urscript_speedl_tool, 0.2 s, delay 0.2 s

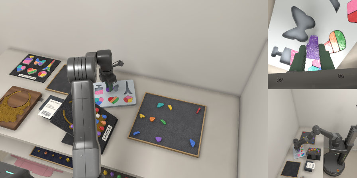R -159 1020 968, 1 100 -1, 59 -1 -81, 24. Base. Camera 1084, -1 73 68, 100 2 0

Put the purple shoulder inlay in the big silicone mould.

speedl(in_tool([-0.075, -0.099, 0.075, 0.00, -0.01, 0.34]), a=5)
rq_move(210)
set_base([0.000, 0.000, 0.00])
